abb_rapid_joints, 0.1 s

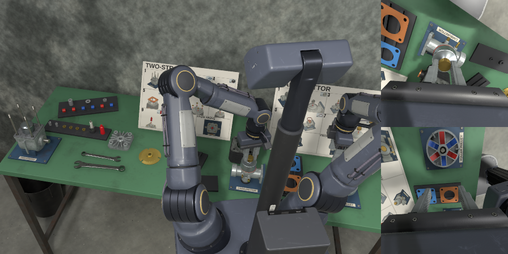R joints 1 -6 -19 125 -25 57 97, 283 -351 201, 0 0 -100, -97 26 0, 56. L joints -18 48 37 106 -47 61 -90, 336 -66 146, 0 0 -100, -13 99 0, 25. Torso joints 509. Base. Camera -546 266 1137, 73 -9 -68, -10 -99 2
T_ROB_R: MoveAbsJ [1.1,-6.4,-19.5,124.6,-25.2,56.6,97.4], vmax, fine, tool0;
T_ROB_R: g_MoveTo 56.4;
T_ROB_L: MoveAbsJ [-18.3,47.8,37.0,105.8,-46.8,61.0,-89.9], vmax, fine, tool0;
T_ROB_L: g_MoveTo 24.7;
Set_torso [509.3];
Set_base [0.0,0.0,0.0];

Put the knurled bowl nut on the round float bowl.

T_ROB_R: MoveAbsJ [1.1,-6.4,-19.5,124.6,-25.3,56.6,97.4], vmax, fine, tool0;
T_ROB_L: MoveAbsJ [-14.5,50.3,42.4,105.9,-50.9,63.8,-115.5], vmax, fine, tool0;
T_ROB_L: g_MoveTo 19.4;
